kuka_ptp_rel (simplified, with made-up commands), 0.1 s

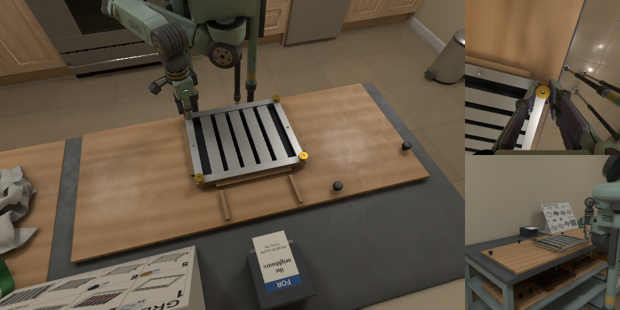R joints 116 109 -60 136 -55 95 103, 440 -177 946, 0 1 -100, -97 -25 -1, 23. Torso joints 584. Base. Camera 1026 -164 1556, -54 12 -84, 24 97 -1

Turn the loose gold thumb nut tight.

PTP_REL {A1 0.15, A2 0.59, A3 -0.05, A4 0.10, A5 0.16, A6 -0.42, A7 5.51}
GRIP(13.7)
